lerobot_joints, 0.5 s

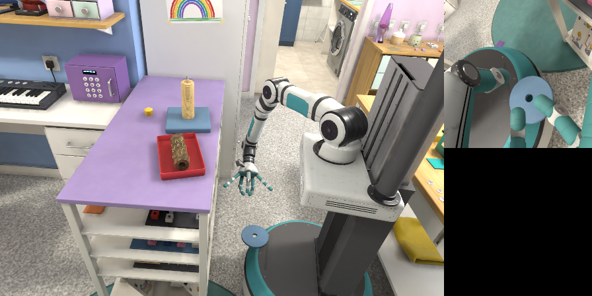R joints 51 88 77 28 72 8, 349 -172 486, -11 85 -51, 6 -51 -86, 38, tips 0 -27 146, 111 -36 131, 15 22 146, -16 22 147, -113 -37 129. Torso joints 554. Base. Camera 308 875 1505, 14 -80 -59, -98 -20 4
{"j1.pos": 50.6, "j2.pos": 87.9, "j3.pos": 76.7, "j4.pos": 28.5, "j5.pos": 72.5, "j6.pos": 8.5, "grip.pos": 24, "thumb_x.pos": 0.0, "thumb_y.pos": -27.2, "thumb_z.pos": 146.3, "index_x.pos": 110.8, "index_y.pos": -36.2, "index_z.pos": 131.1, "middle_x.pos": 15.5, "middle_y.pos": 22.0, "middle_z.pos": 146.2, "ring_x.pos": -15.6, "ring_y.pos": 21.6, "ring_z.pos": 146.6, "little_x.pos": -112.6, "little_y.pos": -36.9, "little_z.pos": 129.3, "t1.pos": 553.8, "forward.pos": 0.0, "left.pos": 0.0, "turn_left.pos": 0.0}

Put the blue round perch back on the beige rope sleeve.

{"j1.pos": 50.6, "j2.pos": 88.1, "j3.pos": 76.5, "j4.pos": 28.5, "j5.pos": 72.6, "j6.pos": 8.5, "grip.pos": 24, "thumb_x.pos": 0.0, "thumb_y.pos": -27.5, "thumb_z.pos": 146.4, "index_x.pos": 113.3, "index_y.pos": -37.0, "index_z.pos": 128.5, "middle_x.pos": 15.6, "middle_y.pos": 22.4, "middle_z.pos": 146.3, "ring_x.pos": -16.0, "ring_y.pos": 22.2, "ring_z.pos": 146.6, "little_x.pos": -112.3, "little_y.pos": -36.5, "little_z.pos": 129.5, "t1.pos": 495.8, "forward.pos": -0.1, "left.pos": 0.1, "turn_left.pos": 0.0}
